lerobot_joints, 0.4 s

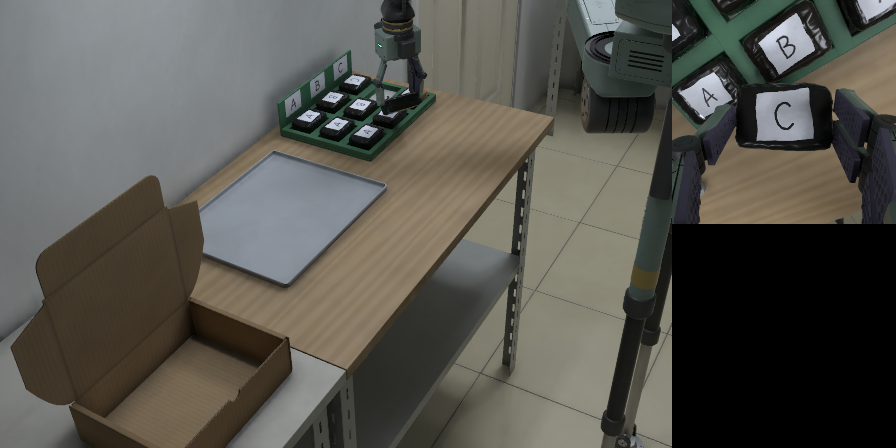R joints 65 109 -88 103 -70 87 72, 704 -93 105, 0 1 -100, -56 -83 -1, 75. Torso joints 618. Base. Camera -66 1415 999, 43 -68 -59, -86 -50 -5
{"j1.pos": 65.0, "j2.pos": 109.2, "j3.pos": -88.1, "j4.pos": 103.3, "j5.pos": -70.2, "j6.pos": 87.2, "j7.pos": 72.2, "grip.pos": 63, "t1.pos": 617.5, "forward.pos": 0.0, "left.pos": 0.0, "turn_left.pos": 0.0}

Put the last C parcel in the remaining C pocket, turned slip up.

{"j1.pos": 74.7, "j2.pos": 105.1, "j3.pos": -88.5, "j4.pos": 106.8, "j5.pos": -92.8, "j6.pos": 69.6, "j7.pos": 47.7, "grip.pos": 60, "t1.pos": 617.4, "forward.pos": 0.0, "left.pos": 0.0, "turn_left.pos": 0.0}
